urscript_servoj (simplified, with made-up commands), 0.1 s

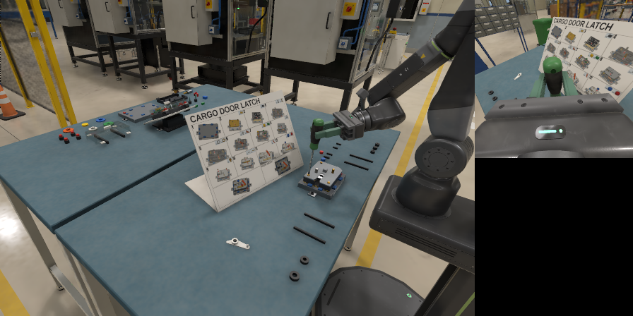R joints 9 13 132 114 58 -148, 386 148 208, 71 67 -23, 69 -73 1, 32. Torso joints 487. Base. Camera 141 887 553, 51 -69 -52, -80 -60 2
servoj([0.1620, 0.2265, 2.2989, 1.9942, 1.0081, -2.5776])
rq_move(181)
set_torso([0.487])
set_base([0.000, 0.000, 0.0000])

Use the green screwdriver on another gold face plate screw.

servoj([0.1497, 0.2155, 2.3209, 2.0501, 0.9768, -2.5945])
rq_move(255)
